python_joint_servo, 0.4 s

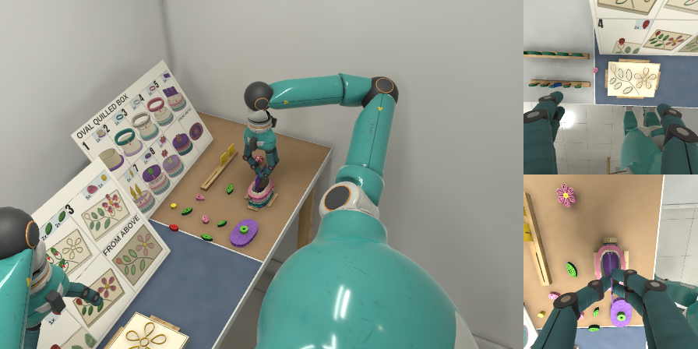R joints 90 116 -43 123 -66 92 37, 386 -378 100, 0 -1 -100, -100 -2 0, 0, tips 0 -7 145, 12 7 146, -12 8 146. L joints 147 91 -71 109 -55 116 -31, 400 277 260, 0 0 -100, 0 -100 0, 126, tips 0 75 145, 12 -74 147, -12 -74 147. Torso joints 312. Base. Camera -52 467 915, 34 -67 -66, -89 -45 -1
right.servo_j([1.563, 2.024, -0.755, 2.154, -1.149, 1.602, 0.639])
right.gripper.move(0.000)
right.move_thumb(0.000, -0.007, 0.145)
right.move_index(0.012, 0.007, 0.146)
right.move_middle(-0.012, 0.008, 0.146)
left.servo_j([2.573, 1.588, -1.244, 1.899, -0.958, 2.019, -0.534])
left.gripper.move(0.126)
left.move_thumb(0.000, 0.075, 0.145)
left.move_index(0.012, -0.074, 0.147)
left.move_middle(-0.012, -0.074, 0.147)
torso.move(0.312)
base.move(0.000, 0.000, 0.000)

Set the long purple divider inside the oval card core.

right.servo_j([1.551, 1.990, -0.755, 2.141, -1.160, 1.624, 0.668])
right.move_thumb(0.000, 0.004, 0.140)
right.move_index(0.012, -0.002, 0.143)
right.move_middle(-0.012, -0.001, 0.142)
left.servo_j([2.573, 1.588, -1.244, 1.900, -0.957, 2.019, -0.534])
